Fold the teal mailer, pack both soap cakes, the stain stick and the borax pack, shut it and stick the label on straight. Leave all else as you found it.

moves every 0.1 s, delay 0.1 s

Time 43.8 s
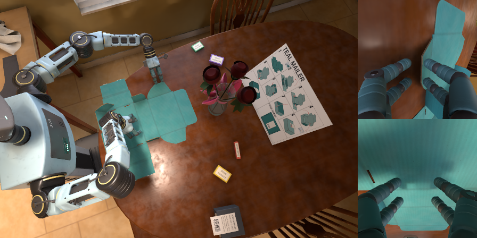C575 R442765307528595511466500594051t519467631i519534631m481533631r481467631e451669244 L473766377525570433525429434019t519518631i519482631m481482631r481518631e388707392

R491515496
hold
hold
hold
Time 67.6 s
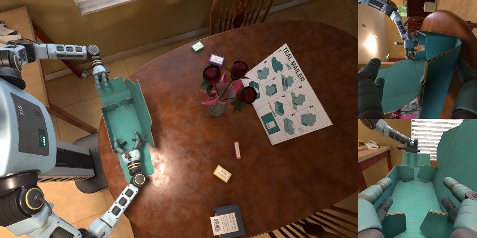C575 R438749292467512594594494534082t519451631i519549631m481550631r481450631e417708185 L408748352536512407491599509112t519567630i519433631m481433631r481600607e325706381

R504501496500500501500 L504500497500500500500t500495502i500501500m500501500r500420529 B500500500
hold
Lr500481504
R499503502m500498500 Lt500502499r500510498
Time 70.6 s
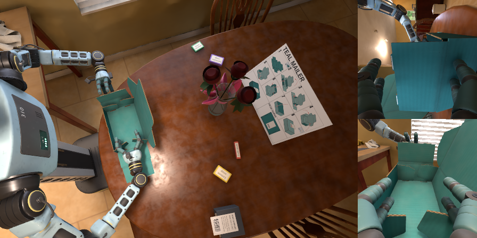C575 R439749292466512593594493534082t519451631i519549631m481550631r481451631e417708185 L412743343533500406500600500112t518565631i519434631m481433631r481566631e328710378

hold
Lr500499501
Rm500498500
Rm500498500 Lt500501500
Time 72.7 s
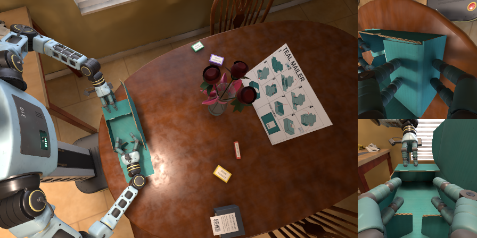C575 R437750290467511594594499533050t519467631i519533631m481533632r481467632e416708184 L415755334526581447474559577048t518531631i519467631m481468632r481530632e331696392

Rm500506500 L503508493530494499500t500492499i500508499m500507498r500491498
L503509493529495498500m500505499
Rm500505499 L503511493527496497500m500503500
Rr500495500 L503513493526497497500
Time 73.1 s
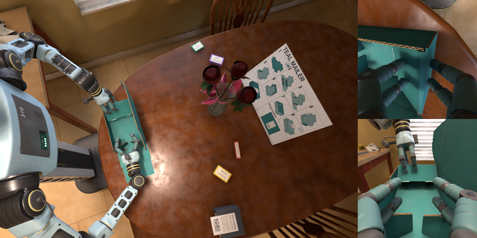C575 R437750291467511594594499533050t519467631i519533631m481534632r481465631e416708184 L415757333530593479469531590036t518526630i519474630m481475630r481524630e335703388

L502515494524498498500t500495499m500501500r500495499
Rm500503500r500496500 L502516494522498498500t500497500i500499501m500498501r500498500
Rm500503500r500497500 L501514494517499499500t500498500i500497501m500496501r500499500
Lt500499500r500500501
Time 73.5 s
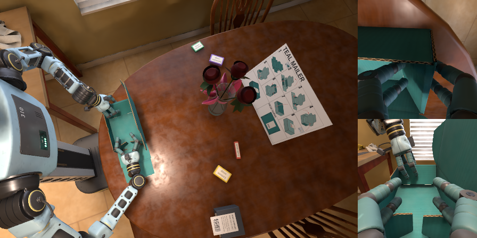C575 R437750290467511594594499533050t519467631i519533631m481535631r481465631e416708184 L416761333534594505467507594036t518526630i519474630m481476630r481525630e340712380

Rm500503500r500498500 L501506497505500500500t500499500i500497500m500496500r500499500
Rm500502500 Lt500499500i500498500m500496500r500499500
R500506498r500498499 Li500498500r500499500
L500503498
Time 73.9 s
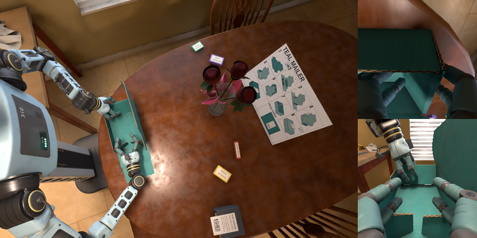C575 R437750290467511594594499533050t519467631i519533631m481534631r481465631e416708184 L416762332535593512467501594042t518528631i519470631m481471631r481528631e342715377

Rm500502500r500498500 Lt500499500m500498500r500499500
hold
hold
Rm500502500 L499504503498500500500t500495499i500504500m500503500r500494499
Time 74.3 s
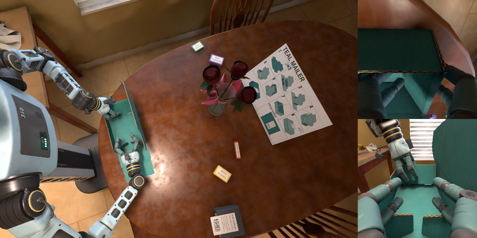C575 R437750290467511594594499533050t519467631i519533631m481534631r481467631e416708184 L416762332535593512467500594044t518529631i519469631m481470631r481529631e342715377

L498506506496500498500t500485496i500519496m500518496r500479494
L496507510492500497500t500481494i500527492m500526492r500472490
Rm500502500 L496507510489501496500t500481494i500528490m500525491r500473490
L496506507487501496500t500483495i500523492m500518493r500476491
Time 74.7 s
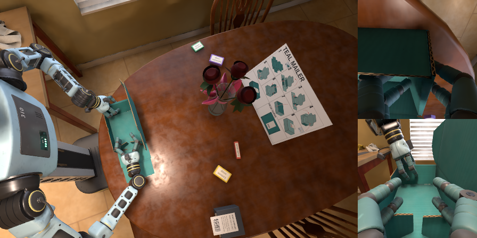C575 R437750290467511594594499533050t519467631i519533631m481534631r481467631e416708184 L415763334538592507466506594021t518518628i519482629m481485627r481517628e339712380

Rm500501500r500498500 L497506505486501496500t500485496i500520492m500517493r500479491
L498506504487500496500i500522491m500520492r500479492
L498506503488500497500t501486495i500525489m500523489r500480491
L499506502491500498500i500527487m500526487
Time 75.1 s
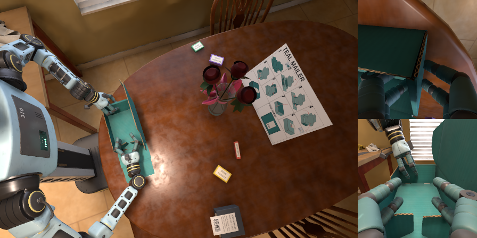C575 R437750290467511594594499533050t519467631i519533631m481533631r481467631e416708184 L415764335543590493468522592018t518514628i519481629m481483629r481512627e333704386

Lt501486495i500528486m500528485r500481491
L499506501t500486495m500529484r500481491
Lt500486494m500529483r500481490
L499506499499499501500t500486494r500480490
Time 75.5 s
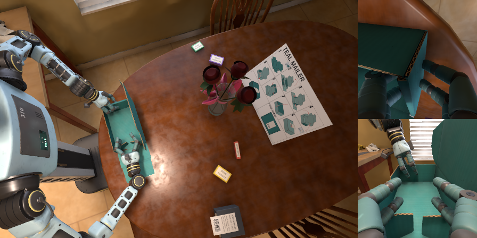C575 R437750290467511594594499533050t519467631i519533631m481533631r481467631e416708184 L415764336545589488469528591005t518512627i519490627m481487627r481509627e332701389

L500505499t500486494i500517490
Rm500503501 Li500518490m500527484r500480489
Lt501485494i500519489m500528483
L500505499503499502500t501485493i500520488m500529481r500479487
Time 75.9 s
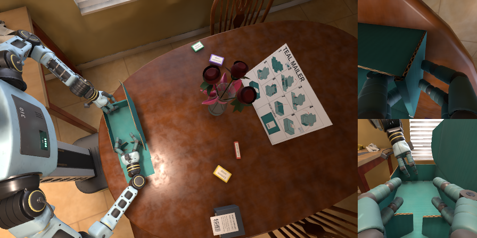C575 R437750290467511594594499533050t519467631i519533631m481533631r481467631e416708184 L415764336545589488469528591004t518511627i519491627m481488627r481508627e331701389

L500505498509499504500
Rm500502500 L500505497514499506500t500484492i500522486m500531479r500477486
L501505497518500508500
L501506496519500508500t500483492i500524485m500531478r500475484
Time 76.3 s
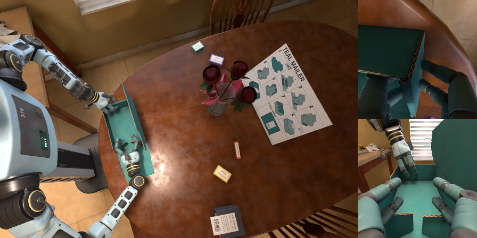C575 R437750290467511594594499533050t519467631i519533631m481534632r481467631e416708184 L415764336542591498468517593004t518511626i519491627m481489626r481509627e333704386

L501508497518500508500
L500509497517500508500i500523486m500528480r500472482
Rr500497500 L500511497517500508500
Rm500501499 L500512498514500507500t500482490i500525483m500524485r500469479
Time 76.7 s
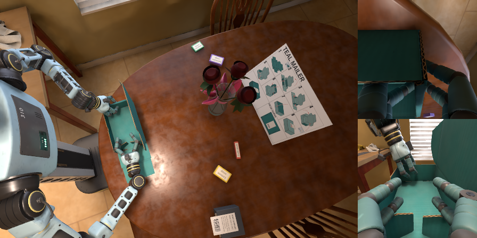C575 R437750290467511594594500533050t519467631i519533631m481533632r481467631e416708184 L415764335535592517467495594003t518511627i519492626m481492625r481511628e340713379

L500511498509500505500
hold
hold
Rm500503500
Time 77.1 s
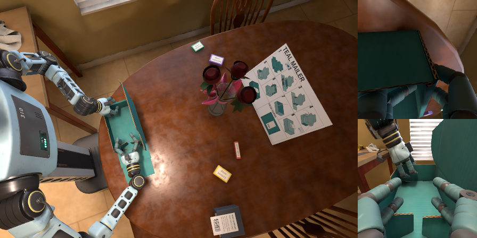C575 R437750290467511594594500533050t519467631i519533631m481532631r481467631e416708184 L415764335532591527466484593003t518511627i519492625m481494624r481513628e344717374

hold
R500505500t500506500i500494500m500496501r500504501 L499510500t500484491i500521487m500519489r500470480
R499505505t500512500i500488500m500489500r500511500 L499509500495502500500t500488495i500515493m500512495r500476487
R497503510t500512500i500488500m500488500r500512500 L499508501491502499500t500491497i500510496m500508497r500481490
R497498510t500502500i500498500m500497500r500503500 L498507502487502497500t500494498i500507498m500504499r500484493
R498491507t500505498i500493498m500491498r500510498 L499506502485501497500t500495498i500504498m500503499r500486494
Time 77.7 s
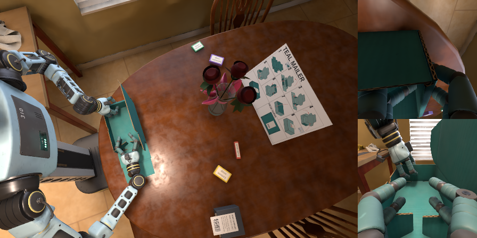C575 R437750291467511594594500533031t519477631i519524631m481526631r481473631e416708184 L415764335533591524466488593004t518512627i519492625m481493625r481513628e343716375

R499482503t500509497i500487496m500485496r500516496 L499505502484501496500t500496499i500503500m500502500r500489496
R499476501501499498500t500512496i500482494m500482494r500519494 L499504502485501496500t500497499i500502499m500501500r500491496
R498478502500496489500t500509498m500486496 L498504501489501498500t500498500i500502500r500493498
R498485504499493477500t500496502i500506502m500505502r500495502 Lr500495499
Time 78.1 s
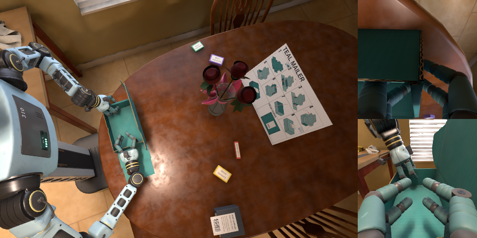C575 R436746293467511594594500533012t519485629i519513628m481514628r481487628e416707183 L415764335538592508467506594006t518512628i519490626m481490627r481511627e337710382

R498491506499491468500i500511505m500510505r500490505 Lr500496499
R497494506498489465500e515488498 Lt500498499i500502499r500497499
R496494506498489464500t500497501m500505502r500495502e515487498
R496494505497489464500 Lt500499499r500497499
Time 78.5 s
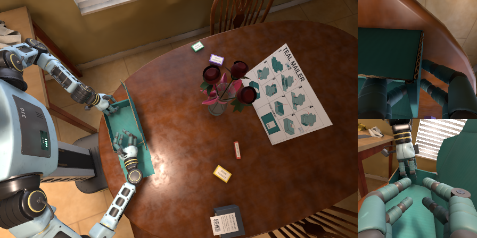C575 R435742295464523590587472541019t519482630i519517630m481517631r481483631e420704182 L415764336539592503467511594006t518512628i519490627m481489627r481511627e336708383

R496494505498489464500r500499500 L499504500t500499500
R496494506498489464500 Li500501500
R496494507498489464500 Lr500498500
R495494508497489464500 Lm500503499
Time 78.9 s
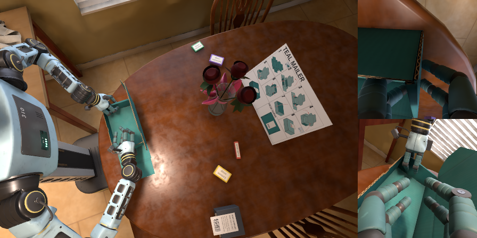C575 R434740296466540585562442552022t519481631i519519631m481519631r481481631e424700181 L415764335539592503467511594007t518513628i519490627m481489627r481511627e336708383

R495494509497489463500 Lt500494499i500506499m500507498r500493499
R495495511498489463500
R496495516499489463500 Li500506498m500508498
R496495524500490465500 Lm500508497r500493498
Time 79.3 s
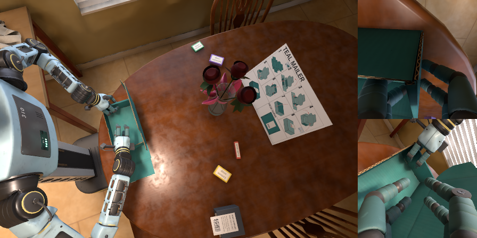C575 R433739299475555580526425560022t519481631i519519631m481519631r481481631e428697182 L415764336539592503467511594006t518512629i519490627m481489627r481511628e336708383

R499497541503493474500
R500501558505496484500
R500504572509499493500
R497506578510500498500
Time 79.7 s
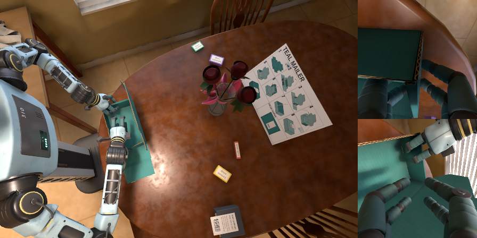C575 R433738311487559579495420559022t519481631i519519631m481519631r481481631e431704192 L415764336539592503467511594006t518512629i519490627m481489627r481511629e336708383

R492508579512500501500
R488511574513500502500
R489515553510501501500
R493518528
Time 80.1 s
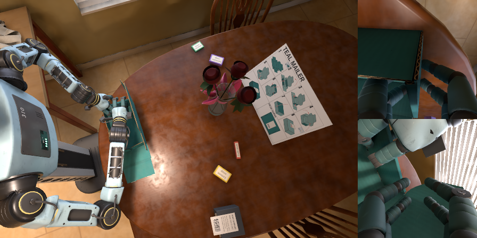C575 R431740337486549586493413549022t519481631i519519631m481519631r481481631e431714214 L415764336539592503467511594006t518512629i519490627m481489627r481511629e336708383

R497519508
R499517500
R500514499
R500512499
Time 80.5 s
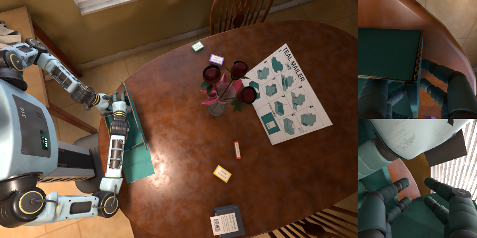C575 R429746345487545588494411544022t519481631i519519631m481519631r481481631e429716220 L415764336539592503467511594006t518512629i519490627m481489627r481511629e336708383

R500511499
R500512500
Rt500493502r500496501
Rt500490503r500494501
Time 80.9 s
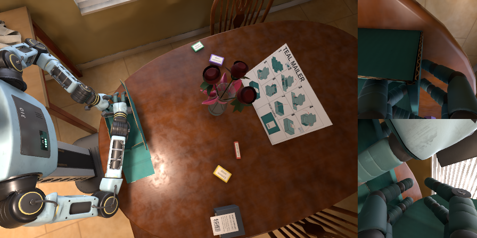C575 R429748344487545588494411544015t519488629i519519631m481519631r481486630e428716220 L415764336539592503467511594006t518512629i519490627m481489627r481511629e336708383

R500508500t500488504r500492502
Rt500486505r500491502
Rt500484505r500490502
Rt500483505r500489503
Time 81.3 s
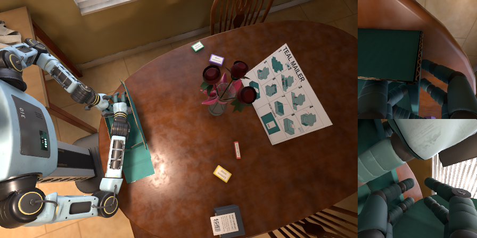C575 R429748344487545588494411545015t519489629i519519631m481519631r481486630e429716220 L415764336539592503467511594006t518512629i519490627m481489627r481511629e336708383

Rt500482504r500488503
Rt500481504 Lm500509496r500494498
Rt500481503r500488502
Rt500480503r500488502
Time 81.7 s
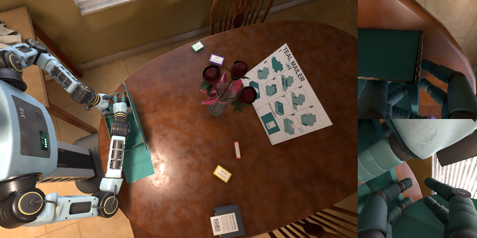C575 R429748344487545588494411545017t519486630i519519631m481519631r481484630e429716220 L415765336539592503467511594006t518512629i519490628m481489628r481511629e336708383

Rt500480503r500488502
Rt500480503 L501500500500500500500
Rt500480503r500488502
Rt500479503
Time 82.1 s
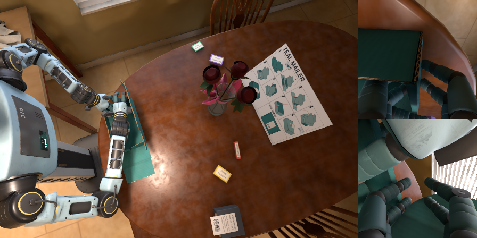C575 R429747344487545588494411545019t519484631i519519631m481519631r481482630e429716220 L415765336539592503467511594006t518512629i519490628m481489628r481511629e336708383

L500501500
Rt500479503r500488503 L501500500500500500500
Rt500478503
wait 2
Rt499478502
R500502495500500500500t499466499i500511500m500511500r500476501 L500502500503500502500t500498500i500503499m500505498r500497499
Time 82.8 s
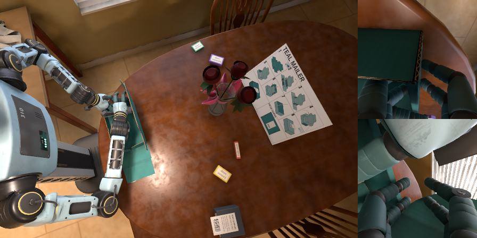C575 R429747344487545588494411545021t519482631i519519631m481519631r481481631e429716220 L415764336540592504467510594006t518512629i519490628m481489628r481511629e336708383

R501483487499500500500t500460497i500514500m500514500r500471499 L500503499510500505500t499500500i500499500m500499500r500499500
R503474470497500499500t500461496r500470498 L500504499513500506500t500502500i500498500m500498500r500502500
R505475450494499499500r500476497 Lt500505500i500496500m500496500r500505500
R506482435493499498500t500483497r500498499 L502491498t501512501i500489501m500488501r500514501
